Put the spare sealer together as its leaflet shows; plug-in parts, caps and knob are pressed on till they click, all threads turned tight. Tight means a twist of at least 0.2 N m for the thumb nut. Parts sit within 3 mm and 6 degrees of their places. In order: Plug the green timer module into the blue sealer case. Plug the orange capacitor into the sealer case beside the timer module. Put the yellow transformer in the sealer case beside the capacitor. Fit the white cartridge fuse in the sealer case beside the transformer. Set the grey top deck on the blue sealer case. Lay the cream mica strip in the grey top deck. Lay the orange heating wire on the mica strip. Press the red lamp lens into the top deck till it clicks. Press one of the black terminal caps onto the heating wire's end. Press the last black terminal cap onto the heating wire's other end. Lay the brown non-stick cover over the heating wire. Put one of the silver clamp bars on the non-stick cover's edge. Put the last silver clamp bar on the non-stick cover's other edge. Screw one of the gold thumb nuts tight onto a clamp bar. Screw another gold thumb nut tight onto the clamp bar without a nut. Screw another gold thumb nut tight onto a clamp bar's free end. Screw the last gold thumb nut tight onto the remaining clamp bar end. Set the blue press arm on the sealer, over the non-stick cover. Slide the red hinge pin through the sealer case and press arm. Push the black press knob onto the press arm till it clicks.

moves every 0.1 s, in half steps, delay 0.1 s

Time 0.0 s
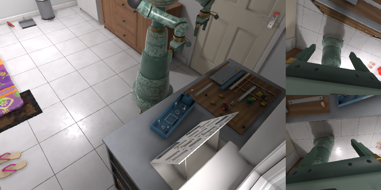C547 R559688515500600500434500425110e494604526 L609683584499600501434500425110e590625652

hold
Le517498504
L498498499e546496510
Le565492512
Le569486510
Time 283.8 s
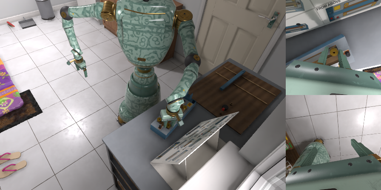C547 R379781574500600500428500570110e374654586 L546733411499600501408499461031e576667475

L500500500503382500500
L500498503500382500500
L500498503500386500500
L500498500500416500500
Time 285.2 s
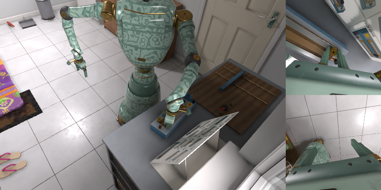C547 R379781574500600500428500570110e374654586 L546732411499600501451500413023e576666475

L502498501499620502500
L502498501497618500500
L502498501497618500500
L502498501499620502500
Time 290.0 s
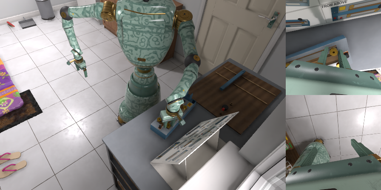C547 R379781574500600500428500570110e374654586 L546733410499600501413499450032e576667475

L500498500500382500500e504492498
L502498501500386500500
L500500503500416500500
L500500503500448500468
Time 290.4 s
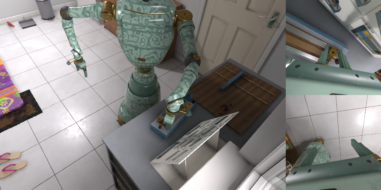C547 R379781574500600500428500570110e374654586 L546733411499600501480500402032e576666475

L500500500500476500500
hold
hold
hold
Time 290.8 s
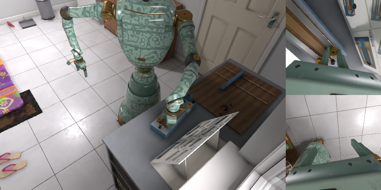C547 R379781574500600500428500570110e374654586 L546733411499600500496500400023e576666475

hold
L502498501500550500500
L502498501500600500500
L502500501500618500500
L502500501500620500500
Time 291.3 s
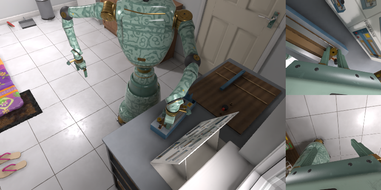C547 R379781574500600500428500570110e374654586 L546733411499600501451500413023e576667475

L502500501497620500500
L502500501497620500500
L502500501499618502500e501496498
L502500501499618502500
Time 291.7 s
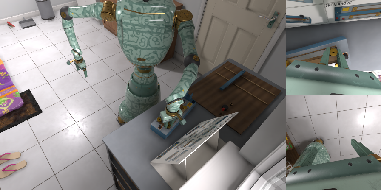C547 R379781574500600500428500570110e374654586 L546733411499600501401499485023e576667475

L502500501499618502500
L502500501497620500500
L502500501497618500500
L502500501498620499500
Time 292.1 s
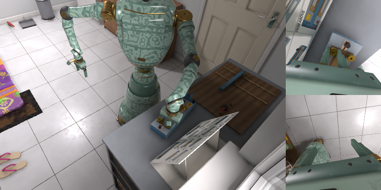C547 R379781574500600500428500570110e374654586 L546733411499600501425499566023e576668476

L502500501498620499500
L502500501498620499500
L503500500497618500500
L503500500497620500500
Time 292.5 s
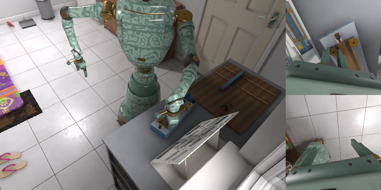C547 R379781574500600500428500570110e374654586 L546733411499600501505499600023e575668476

L503500500497620500500e504498498
L502500501497618500500
L502500501497618500500
L502500501497620500500
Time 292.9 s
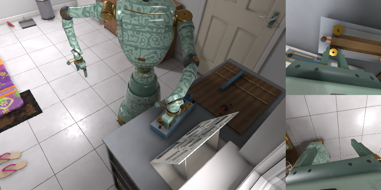C547 R379781574500600500428500570110e374654586 L546733411499600501581500559023e575668476

L502500501497620500500
L502500501499618502500
L502500501499618502500
L502500501499612502500
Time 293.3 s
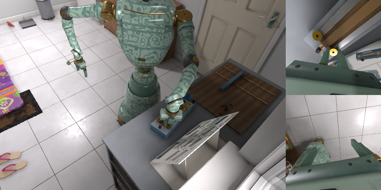C547 R379781574500600500428500570110e374654586 L546733411499600501596501474023e575669476

L502500501499586502500
L502500501499552502510
L503500500500524500509
L500498500500508500500
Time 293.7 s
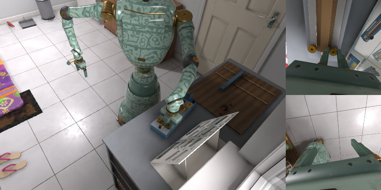C547 R379781574500600500428500570110e374654586 L546733411499600501568501427033e574669476

hold
L500500500500492500500
L502500501500452500500e507494498
L500498500500412500500
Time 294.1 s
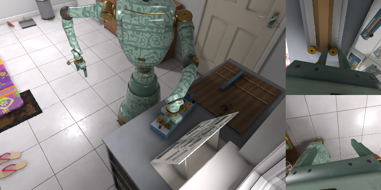C547 R379781574500600500428500570110e374654586 L546733411499600501572501431032e575669476

L500498500500394500500
L500498500502390501500
L502500501502388501500
L502500501501390498500
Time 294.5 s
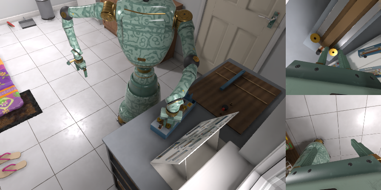C547 R379781574500600500428500570110e374654586 L546733410499600501600501503032e575669476

L500498500501390498500
L499498502502390501500
L499498502502390501500
L502500501501390498500e500492497
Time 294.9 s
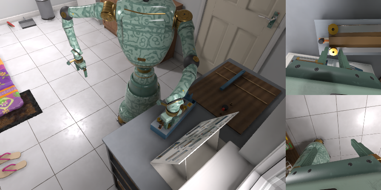C547 R379781574500600500428500570110e374654586 L546733411499600501566500575032e575669476

L500500500501388498500
L502498501503388500500
L499500502502390501500
L500500500500390500500
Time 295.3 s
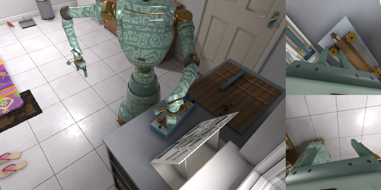C547 R379781574500600500428500570110e374654586 L546733411499600501488499599032e575668476

L502500501503390500500
L502498501503390500500
L500498500500390500500e505494497
L500498500500390500500
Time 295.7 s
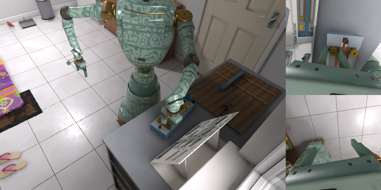C547 R379781574500600500428500570110e374654586 L546733411499600501419499558032e575667475

L502498501502390501500
L499498502502390501500
L499500502503388500500
L500500500503396500500
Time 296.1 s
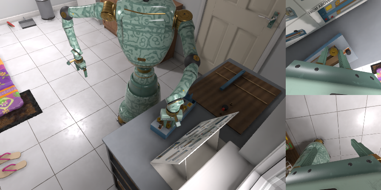C547 R379781574500600500428500570110e374654586 L546733411499600501402499479032e575667475

L500498500500420500500
L502498501500450500468
L502500501500476500500
hold
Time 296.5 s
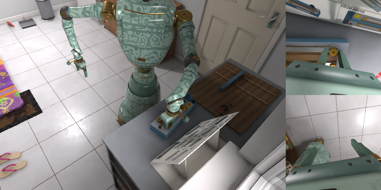C547 R379781574500600500428500570110e374654586 L546733411499600501426500433023e576667475

hold
hold
hold
L502500501500548500500
L502500501498596499500
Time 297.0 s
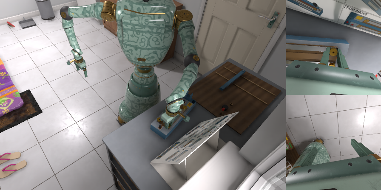C547 R379781574500600500428500570110e374654586 L546733411499600501424500435023e575667475

L502500501497614500500e504500498
L502500501499614502500
L502500501500616500500
L500498500500614500500
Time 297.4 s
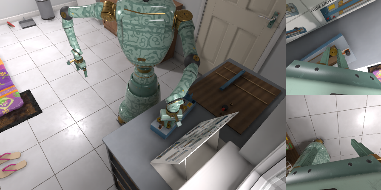C547 R379781574500600500428500570110e374654586 L546733411499600501401499515023e575667475

L500498500497614500500
L502498501497614500500
L502498501497614500500
L502498501498614499500
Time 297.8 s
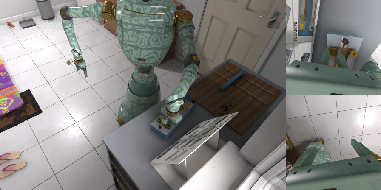C547 R379781574500600500428500570110e374654586 L546733411499600501446499584023e576668476

L502498501498614499500e500494497
L502498501497614500500
L502498501497616500500
L502498501497616500500
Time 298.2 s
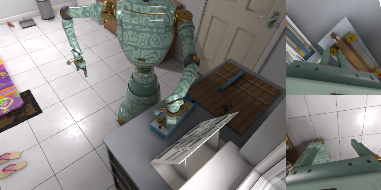C547 R379781574500600500428500570110e374654586 L546733411499600501529499596023e576668476

L502498501497614500500
L502498501497614500500
L502498501497618500500
L502498501498612499500
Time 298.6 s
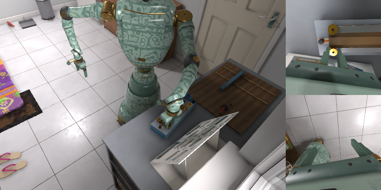C547 R379781574500600500428500570110e374654586 L546733411499600501591501542024e575669476

L502498501500586500500
L502500501500552500500
L501500498500526500500
hold
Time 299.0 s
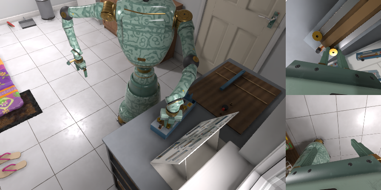C547 R379781574500600500428500570110e374654586 L546733411499600501599501488024e574669476

hold
hold
L502500501499522502500
L502500501497544500500
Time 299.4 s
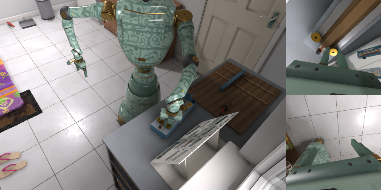C547 R379781574500600500428500570110e374654586 L546733411499600501599501485023e575669476

L502500501498548499500
L502500501500540500500
L500498500500524500500
L500498500500510500500
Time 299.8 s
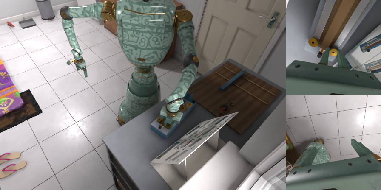C547 R379781574500600500428500570110e374654586 L546733411499600501590501456025e575669476

hold
hold
L502498501500502500510
hold
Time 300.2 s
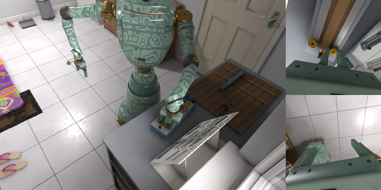C547 R379781574500600500428500570110e374654586 L546733411499600501589501454032e575669476

hold
L500500500
L500494500
L500484500
L509474508e531490500
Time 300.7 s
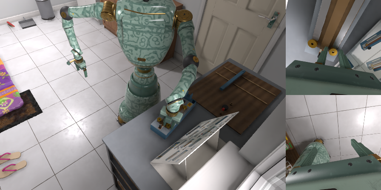C547 R379781574500600500428500570110e374654586 L546732411499600501589501454034e575669476

L525470520
L548470539500494500500
L571474561502484501500
L591478578502472501500
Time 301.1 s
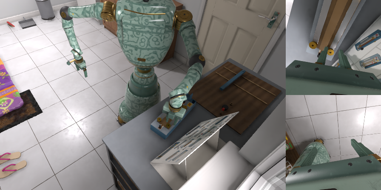C547 R379781574500600500428500570110e374654586 L553726416500600500590501457034e594669480

L598482583502462501500
L599486587503452500500
L601490588503446500500
L601492588503442500500
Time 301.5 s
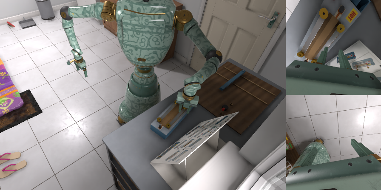C547 R379781574500600500428500570110e374654586 L573722434500600500599500486034e620666495

L596494584503440500500
L593494582504436501500
L592496581503436503500
L591496578502436501500
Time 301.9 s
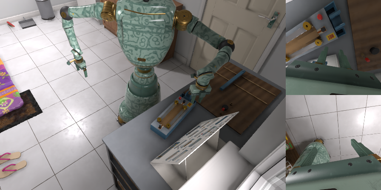C547 R379781574500600500428500570110e374654586 L594721452499600500595500531034e637656513

L591496578503434500500
L590498577503434500500
L587500577503434500500
L585500576500434500500
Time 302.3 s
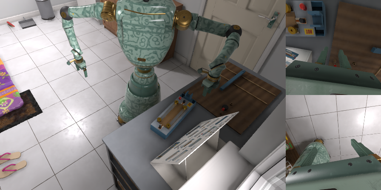C547 R379781574500600500428500570110e374654586 L613720469500600500570500572034e645641532

L585498573500436500500
L582500570502438501500e500442562
L585500573503438500500e496446561
L588502575501436498500e493450559
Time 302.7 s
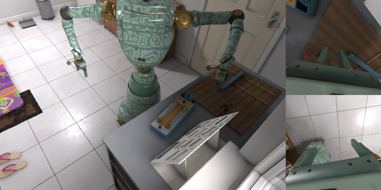C547 R379781574500600500428500570110e374654586 L631720484499600500528500596034e645627546

L592502581500434500500e490456554
L596504582500436500500e488462552
L598504583500438500500
L598506583503442500500
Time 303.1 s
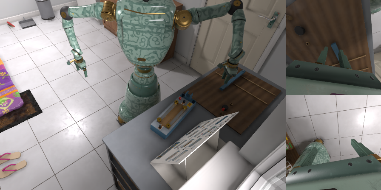C547 R379781574500600500428500570110e374654586 L651721502500600500480500598034e643619557

L599506584503444500500
L596508582500450500500
L596512582500456500500
L594516580501466498500
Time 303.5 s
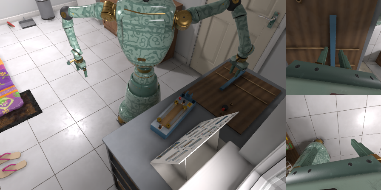C547 R379781574500600500428500570110e374654586 L672723520500600500443500582034e642619563

L590520577501480498500
L573522563501492498500
L550524543501498498500
L526520522
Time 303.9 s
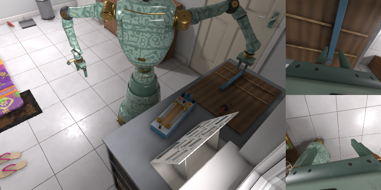C547 R379781574500600500428500570110e374654586 L689727535500600501432499574034e644627566

L509510508
L502502501
hold
hold
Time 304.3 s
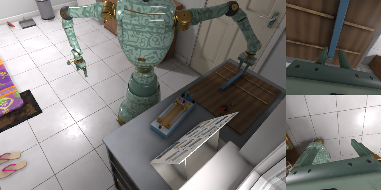C547 R379781574500600500428500570110e374654586 L692729537500600501432500574034e644628565

L500512497
L500526497
L500544497
L501556498498500499500
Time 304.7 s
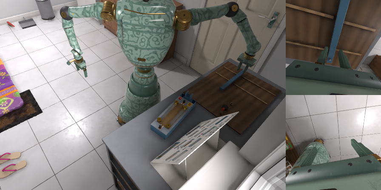C547 R379781574500600500428500570110e374654586 L692733537500600501432500574034e645631563

L501546498
L500528500
L499512502
hold
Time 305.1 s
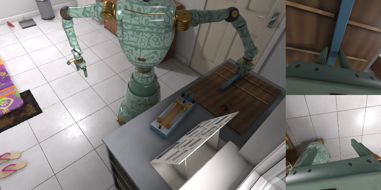C547 R379781574500600500428500570110e374654586 L692742537501600500433500574034e646636561

hold
L500498500500500500465
hold
hold
